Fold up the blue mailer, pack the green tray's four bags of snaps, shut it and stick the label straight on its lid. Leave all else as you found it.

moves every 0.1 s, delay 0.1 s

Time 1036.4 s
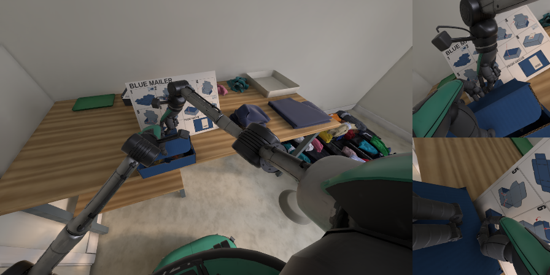C548 R464616355525589463421541546000t533578594i529611621m505540564r490538559l478538555e532570306 L459604333504596527537523410064t515494624i524415625m506415625r490460566l479461559e417595235 E480542

L499513504499501500500t500496501
Ri501498501 L499513502498501500500t500495501
Ri501497501 L500511501498500501500t500494501
Ri501496502 L500507500t500493500
L500503500499500500500t500492500
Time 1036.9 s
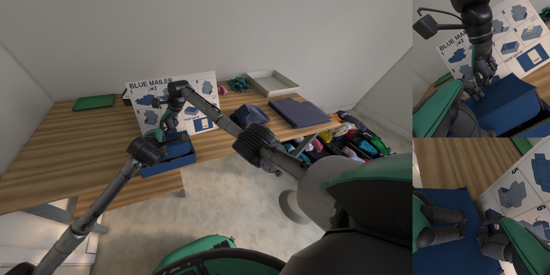C548 R464616355525589463421541546000t533578594i528612621m505540564r490538559l478538555e532570306 L459610334504597524536521409067t515496624i524415625m506414625r490460566l479461559e417595234 E480542

Ri501496502 Lt500491500
Lt500491500
Lt500495501i500496500m501497501
L500504499498500501500t500501501i500490500m501491501
Ri502496501 L501507498495500501500t499509501i500486500m501483500
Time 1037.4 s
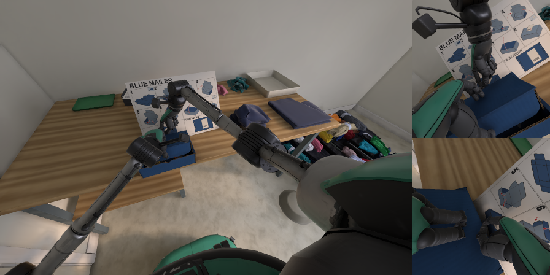C548 R464616355525589463421541546000t533578594i528612621m505540564r490538559l478538555e532570306 L459611334504597524536521409068t515495624i524412625m507411625r490460566l479461559e417595234 E480542

L502507497494500502500t499513499i500489500m500481499
R501500501 L502506496495500502500t500511498m499485499e501498506
R502494509i501496501 L503506495495500502500t500507498i500496500m499496500e500498505
R506487517501500500500i500498500 L503508495494500502500t500503499i500497499m500504500
R516481519504500502500i499502499 L503508495494500501500i499499500
